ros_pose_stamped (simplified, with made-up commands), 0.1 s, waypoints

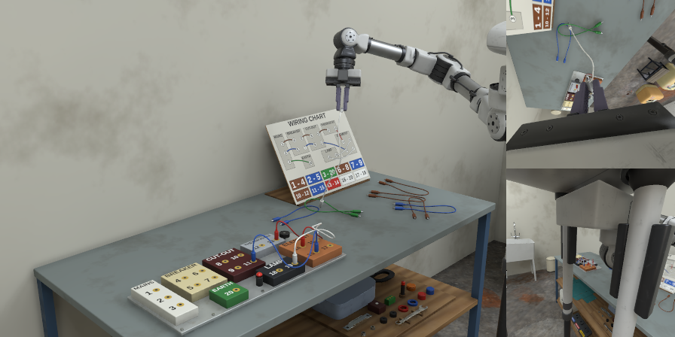R 706 199 361, -21 31 -93, -82 -57 -1, 10. Base. Camera -545 1742 772, 70 -65 -30, -68 -73 -2
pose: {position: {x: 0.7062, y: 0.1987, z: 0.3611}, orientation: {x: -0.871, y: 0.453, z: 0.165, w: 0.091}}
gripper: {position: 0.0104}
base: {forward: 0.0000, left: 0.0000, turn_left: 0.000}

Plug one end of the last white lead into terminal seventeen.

pose: {position: {x: 0.7005, y: 0.2034, z: 0.3969}, orientation: {x: -0.870, y: 0.456, z: 0.166, w: 0.090}}
gripper: {position: 0.0004}
base: {forward: -0.0002, left: -0.0003, turn_left: 0.000}
